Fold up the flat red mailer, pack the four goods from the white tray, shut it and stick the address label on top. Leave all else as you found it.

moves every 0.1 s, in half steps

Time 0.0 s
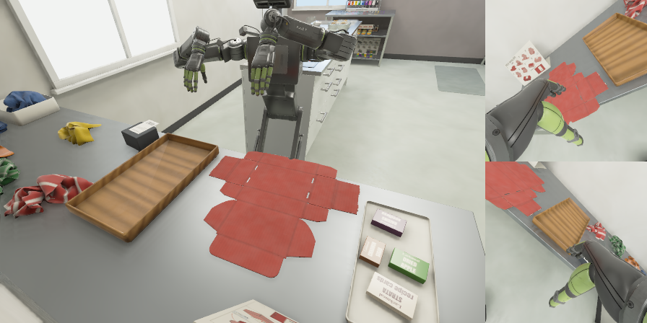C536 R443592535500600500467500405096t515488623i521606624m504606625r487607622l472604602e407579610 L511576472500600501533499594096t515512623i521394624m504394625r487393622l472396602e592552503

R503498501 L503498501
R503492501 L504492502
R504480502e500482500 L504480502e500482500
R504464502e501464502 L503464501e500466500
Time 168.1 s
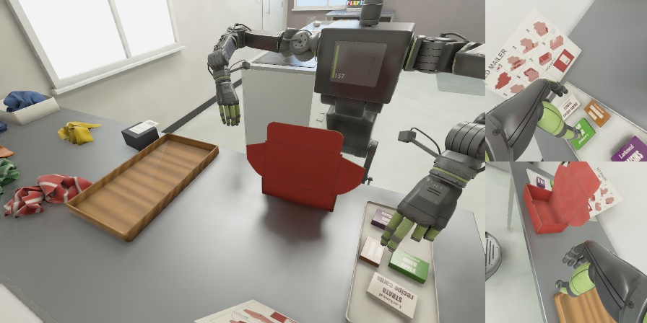C536 R485601461500600499530499405040t515519624i521574626m504574626r487574622l473576610e490545557 L581612330500600500577500564084t515502625i524404626m506403625r490459566l479461560e666545379

L479532413498472501500t500497500m500505500
L482542427498476501500t500496500i500503500m500505500
L491556451500484500500t500498500i500501500m500501500
L496564473498492501500t500494500i500503500m500503500r500500499l500500499e458536499
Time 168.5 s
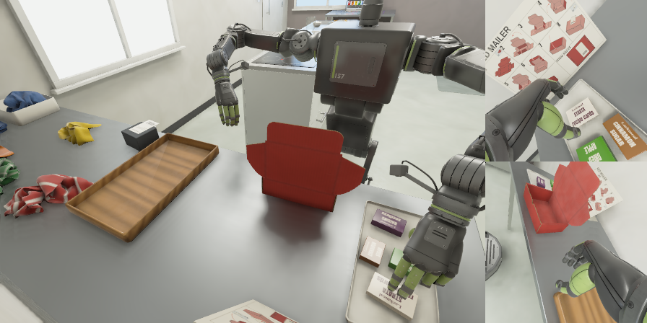C536 R485601461500600500530500405040t515519624i521574626m504574626r487574622l473576610e490545557 L578622314500600501565499576076t516498625i524407625m506408625r490459566l479461560e652552377

L500546490498496501500t499500500i500501500m500501500r500501500
Lt500495500i500503500m500504500r500500499
L503498501t500501500m500501500r500500501
hold
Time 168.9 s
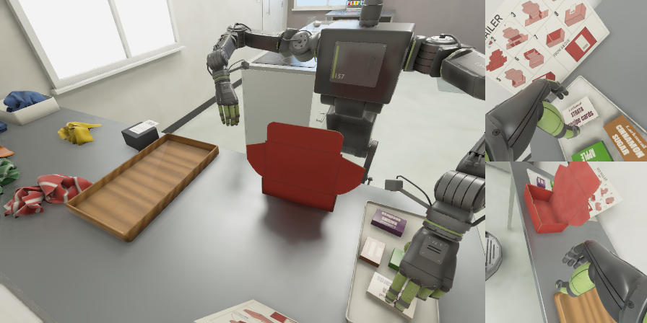C536 R485601461500600500530500405040t515519624i521574626m504574626r487574622l473576610e490545557 L577627313500600500564500577070t515495625i524410625m506411625r490460566l479461559e649555377

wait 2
R503498501
R504500499 L504498502
hold
R503498501
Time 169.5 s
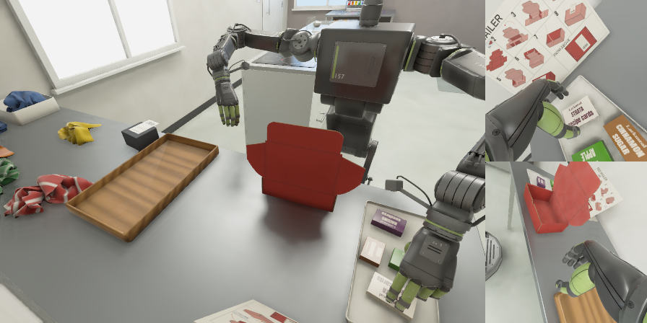C536 R485601461500600500530500405040t515519624i521574626m504574626r487574622l473576610e490546556 L578628313500600500564500577071t515496625i524411625m506410625r490460567l479461559e650555377

L503498501
hold
L503510501
L501532502
L502548503
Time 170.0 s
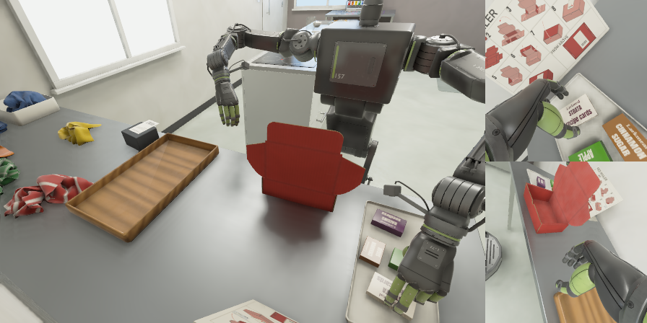C536 R485601461500600500530500405040t515519624i521574626m504574626r487574622l473576610e490546556 L578633313500600500564500577071t515496625i524411625m506410625r490460567l479461559e649557377

L501548502
L503536501
L502516503
L502502503
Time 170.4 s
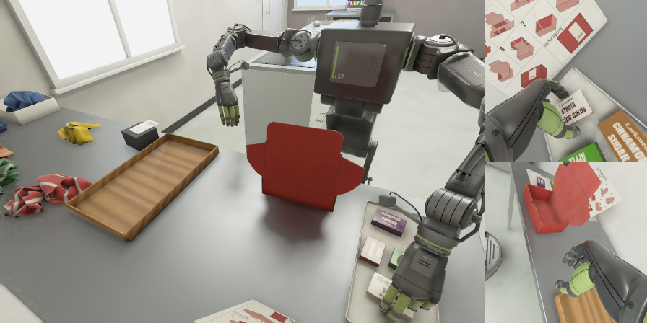C536 R485601461500600500530500405040t515519624i521574626m504574626r487574622l473576610e490546556 L578639313500600500564500577071t515496625i524411625m506410625r490460567l479461559e647562378

hold
Lt500496500i500505500m500505500
hold
Li500505500m500505500
Lt500496500i500505500m500505500
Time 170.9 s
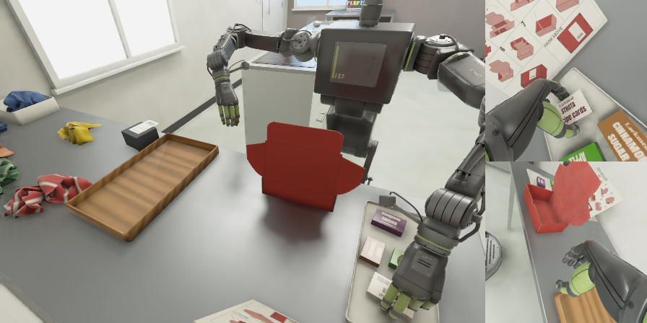C536 R485601461500600500530500405040t515519624i521574626m504574626r487574622l473576610e490546556 L578639313500600500564500577063t515493625i523415625m506415625r490460567l479461559e647562378

Lt500496500i500505500m500505500
Li500505500m500505500
Lt500496500i500505500m500505500
Lt500501500i501500500m500501500
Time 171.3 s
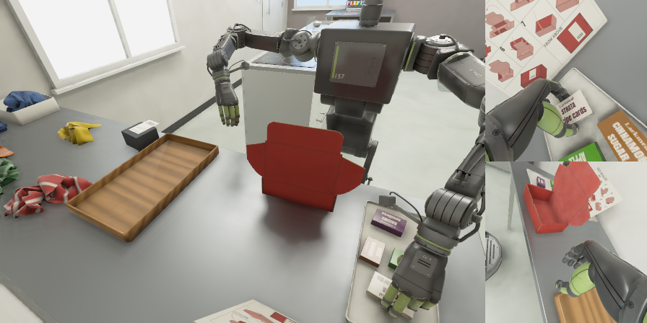C536 R485601461500600500530500405040t515519624i521574626m504574626r487574622l473576610e490546556 L578639313500600500564500577056t515491625i524420625m506420625r490460567l479461559e647562378

Lt500496500i500501500m500501500r500500499
Lt500490499i500503499m500503499r500500497l500500498
Lt500485499i499506500m500505499l501500497
Lt500487499r500500497
L503484501t501487499i499508500m500508499r500500497l501499497
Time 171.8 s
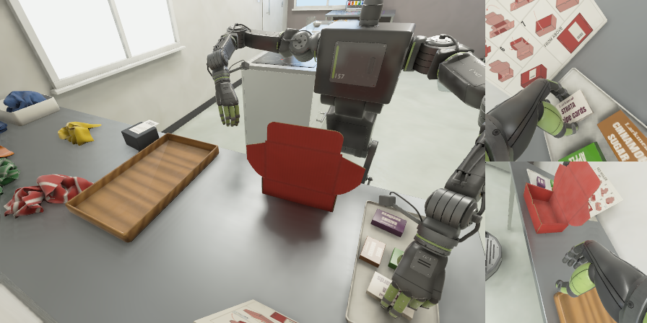C536 R485601461500600500530500405040t515519624i521574626m504574626r487574622l473576610e490546556 L578639313500600500564500577054t515489624i524420626m506420625r490460563l479461556e647562378

L503456501t501487499r500500497
L502434503r500500497l500500498e511460495
L503424505r500500497l500500498
L506424513500502500500
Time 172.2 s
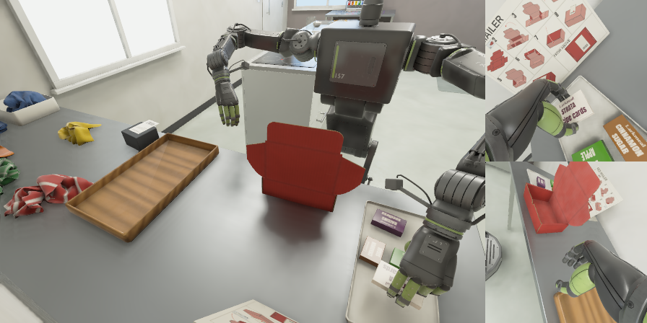C536 R485601461500600500530500405040t515519624i521574626m504574626r487574622l473576610e490546556 L578625313500600500564500577054t515489625i524421626m506421626r491460560l479460554e650555377

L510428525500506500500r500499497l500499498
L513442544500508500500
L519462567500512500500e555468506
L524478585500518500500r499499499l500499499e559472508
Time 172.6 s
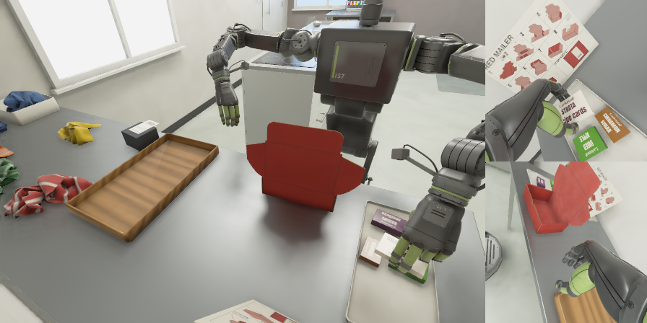C536 R485601461500600500530500405040t515519624i521574626m504574626r487574622l473576610e490546556 L580614325500600499570501572054t515489625i524421626m506421626r491459557l479459552e661547378

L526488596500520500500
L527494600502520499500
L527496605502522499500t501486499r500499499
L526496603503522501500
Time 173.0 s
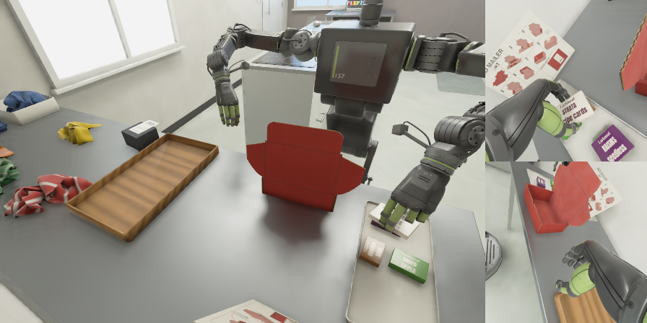C536 R485601461500600500530500405040t515519624i521574626m504574626r487574622l473576610e490546556 L586613347500600499580500560047t515485624i523423626m506423625r490458557l478459551e675544381

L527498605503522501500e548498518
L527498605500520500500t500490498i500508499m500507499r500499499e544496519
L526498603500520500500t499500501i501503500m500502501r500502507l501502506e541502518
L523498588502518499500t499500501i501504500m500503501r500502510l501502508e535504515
